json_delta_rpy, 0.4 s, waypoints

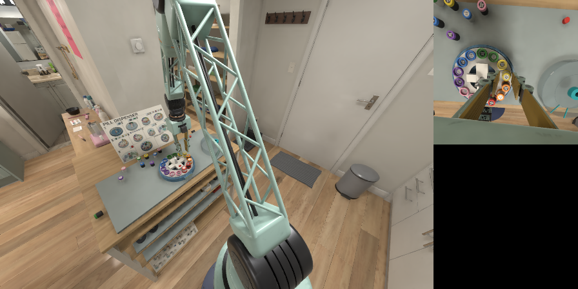R 710 -197 109, 1 1 -100, -5 -100 -1, 37. Base. Camera 40 150 746, 55 -54 -64, -70 -71 0

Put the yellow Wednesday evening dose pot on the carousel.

{"arm": {"position": {"x": 106.3, "y": 98.3, "z": 7.6}, "rotation": {"roll": -0.3, "pitch": 0.4, "yaw": 25.7}, "grip": 0.24}, "base": {"forward": -0.1, "left": -0.1, "turn_left": 0.0}}
